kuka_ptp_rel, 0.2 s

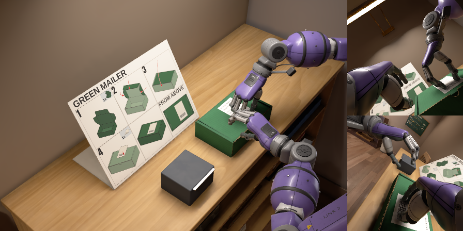R joints 92 36 -68 84 89 -62 -35, 558 -71 83, 0 0 -100, 27 96 0, 30, tips 15 24 125, 21 69 125, 4 69 125, -12 70 122. L joints 63 42 -73 126 -42 -66 85, 521 54 134, 78 -13 -62, -61 10 -79, 40, tips 14 -19 124, 21 -74 125, 3 -75 125, -12 -75 121. Torso joints 411. Base. Camera 150 934 1035, 42 -60 -68, -82 -58 0

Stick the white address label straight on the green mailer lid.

R: PTP_REL {A1 0.66, A2 0.28, A3 0.28, A4 0.70, A5 0.19, A6 -0.72, A7 0.71}
R: GRIP(30.0)
